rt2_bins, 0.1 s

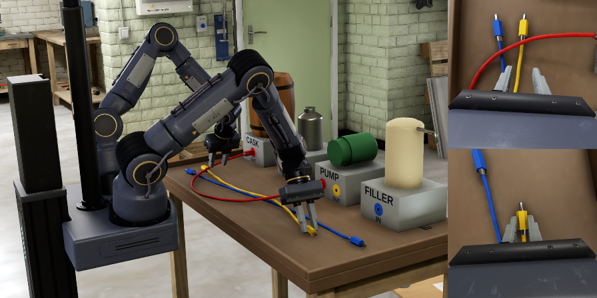R 484 -285 15, -4 -48 -88, -100 9 0, 18. L 467 292 57, -1 48 -88, 100 3 0, 38. Base. Camera -349 -1688 681, 38 89 -26, 91 -40 -5

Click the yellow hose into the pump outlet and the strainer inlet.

0 128 117 134 128 128 128 255 128 128 128 128 128 128 166 128 128 128
